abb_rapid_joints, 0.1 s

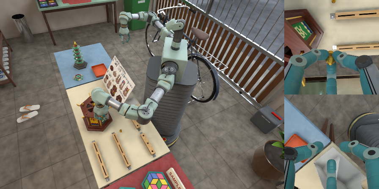R joints 101 58 -90 99 -125 121 37, 485 -349 305, 0 0 -100, -80 60 0, 34, tips 0 -25 146, 21 12 147, -22 12 146. L joints 80 75 -70 92 -136 125 125, 437 515 257, 0 -1 -100, -89 46 0, 9, tips 0 10 146, 12 -7 146, -11 -7 146. Torso joints 393. Base. Camera 149 1103 1241, 5 -65 -76, -99 -15 7
T_ROB_R: MoveAbsJ [101.1,58.0,-90.0,99.4,-124.6,121.4,37.0], vmax, fine, tool0;
T_ROB_R: g_MoveTo 33.9;
T_ROB_R: Set_thumb [0.0,-25.3,146.3];
T_ROB_R: Set_index [21.2,12.5,146.7];
T_ROB_R: Set_middle [-21.7,12.3,146.2];
T_ROB_L: MoveAbsJ [79.9,75.0,-69.7,91.7,-135.8,125.0,125.0], vmax, fine, tool0;
T_ROB_L: g_MoveTo 8.7;
T_ROB_L: Set_thumb [0.0,10.1,146.3];
T_ROB_L: Set_index [12.1,-7.1,146.3];
T_ROB_L: Set_middle [-11.1,-6.6,146.1];
Set_torso [392.5];
Set_base [0.0,0.0,0.0];

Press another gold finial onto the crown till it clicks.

T_ROB_R: g_MoveTo 34.2;
T_ROB_R: Set_index [21.4,12.7,146.8];
T_ROB_R: Set_middle [-21.2,12.7,146.1];
T_ROB_L: MoveAbsJ [84.2,65.1,-71.8,80.5,-140.2,127.8,121.7], vmax, fine, tool0;
T_ROB_L: g_MoveTo 0.0;
T_ROB_L: Set_thumb [0.0,-4.9,137.4];
T_ROB_L: Set_index [-7.5,4.7,133.8];
T_ROB_L: Set_middle [7.7,4.2,133.3];
